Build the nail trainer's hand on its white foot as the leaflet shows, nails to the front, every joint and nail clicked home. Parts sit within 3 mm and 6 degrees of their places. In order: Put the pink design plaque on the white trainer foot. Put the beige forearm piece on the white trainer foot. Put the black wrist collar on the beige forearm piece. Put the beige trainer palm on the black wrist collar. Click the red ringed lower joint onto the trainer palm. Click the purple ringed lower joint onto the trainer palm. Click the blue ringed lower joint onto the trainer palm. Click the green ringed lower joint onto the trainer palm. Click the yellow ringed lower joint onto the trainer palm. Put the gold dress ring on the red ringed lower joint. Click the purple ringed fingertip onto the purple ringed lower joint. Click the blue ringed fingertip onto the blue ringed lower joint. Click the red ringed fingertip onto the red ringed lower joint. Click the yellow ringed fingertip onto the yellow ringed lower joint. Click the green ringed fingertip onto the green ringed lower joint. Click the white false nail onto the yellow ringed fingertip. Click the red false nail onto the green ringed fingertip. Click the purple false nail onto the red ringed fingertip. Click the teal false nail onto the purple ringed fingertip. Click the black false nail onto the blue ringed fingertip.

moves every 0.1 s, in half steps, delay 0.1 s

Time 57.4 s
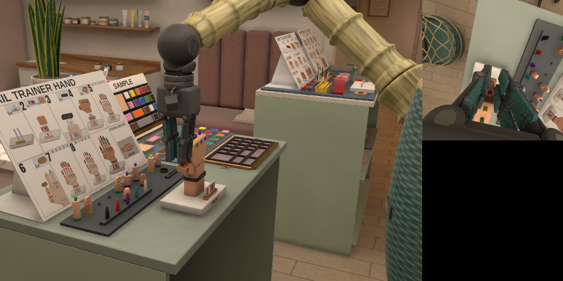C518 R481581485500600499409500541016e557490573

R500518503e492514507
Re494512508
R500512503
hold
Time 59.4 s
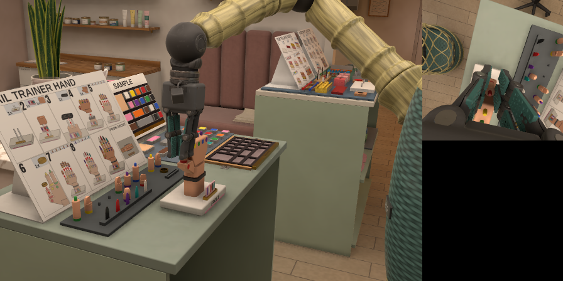C518 R482580487496599488409501541016e562495583

R498508496
hold
hold
hold
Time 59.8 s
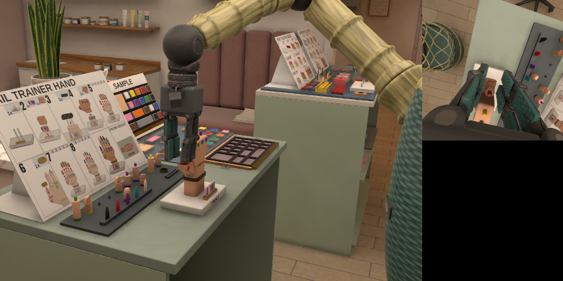C518 R482581487497600491409501541027e560493580

hold
hold
hold
R500480500
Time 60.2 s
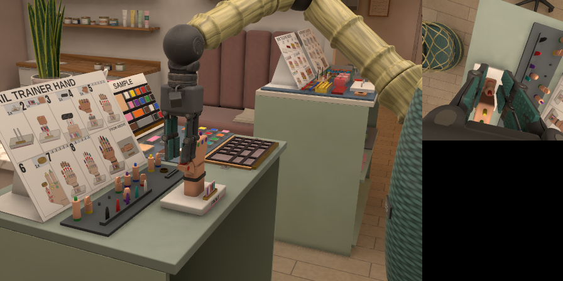C518 R482581487497600491409501541027e560493580

R500460497
R501442498e513488500
R493436505e515490504
R465450528495500503500e512506517
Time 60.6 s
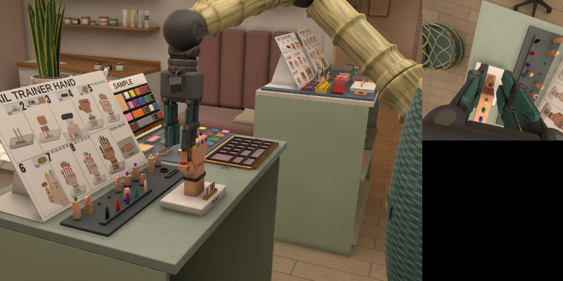C518 R482572487497600491409501541027e562491580

R437478550488500506500e502530532
R425514563485500506500e493548541
R425542563485500506503e487556538
R430558557487498507500e484560536
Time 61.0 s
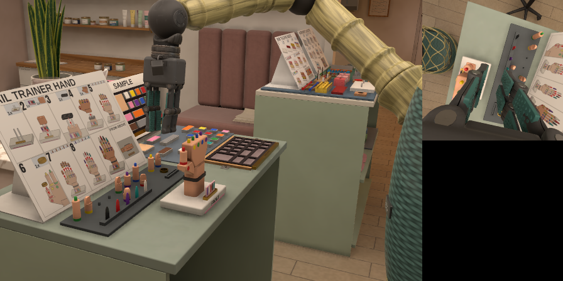C518 R468570498493598483409501541027e563496585

R434566555488498508500e484562533
R437572554489500507500e482562529
R438572553489500507500e482562526
R443568546489500507500e481560524
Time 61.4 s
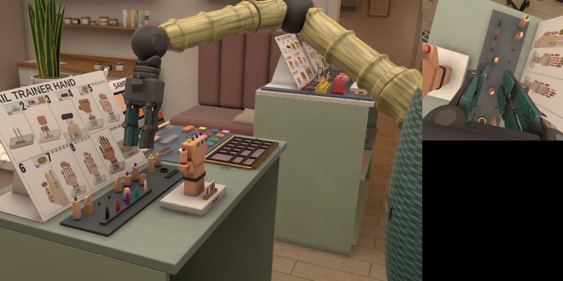C518 R454584510490596474408501540030e559510592

R452564538491500505500
R471554523
R489540507
R498520499500500503500
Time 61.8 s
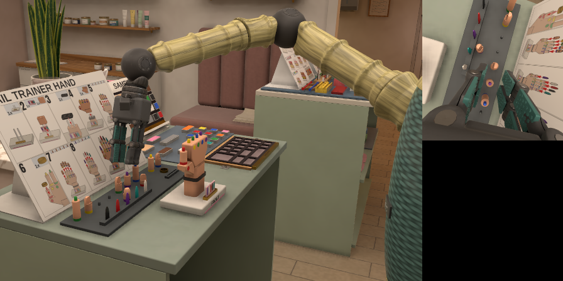C518 R445597517487594469408501539030e555521596

R501506498
hold
hold
hold
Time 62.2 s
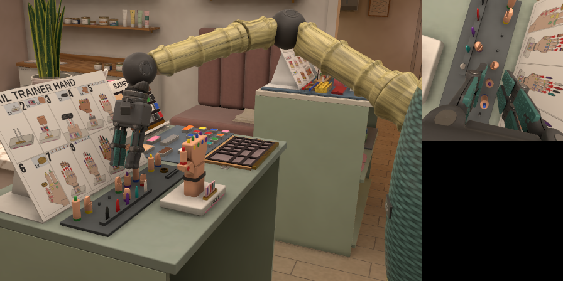C518 R445598517486594469408500539030e555522596

hold
hold
R501498496
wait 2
R500500500
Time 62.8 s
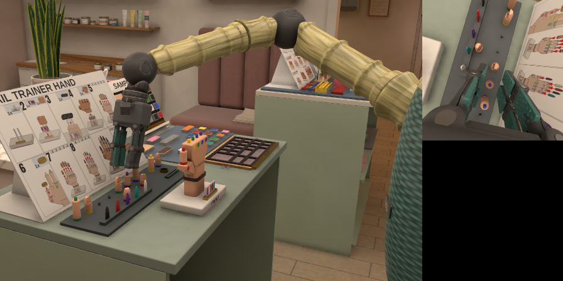C518 R445598517486594469408500539030e555521596

hold
R500506500500500500497
R501516498
R501526498
R500530500e495518503
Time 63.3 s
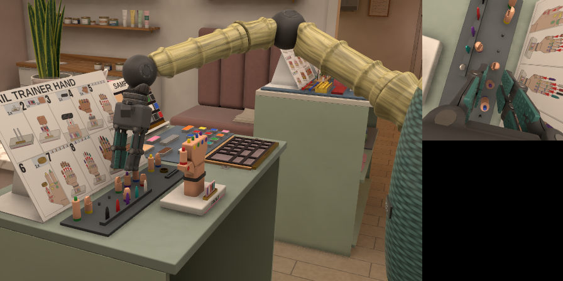C518 R446601517486594469408500539027e554522596

R500530500
R500526500
R498516499
hold
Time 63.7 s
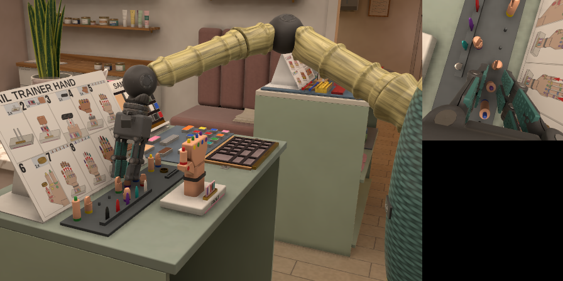C518 R445607517486594469408500539027e553525597

R500502500
R503500500500500500473
hold
hold
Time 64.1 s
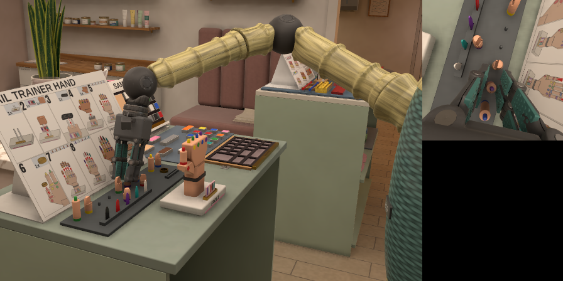C518 R446607517486594469408500539017e553525597

R498500499
hold
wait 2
R500480500
R506460499
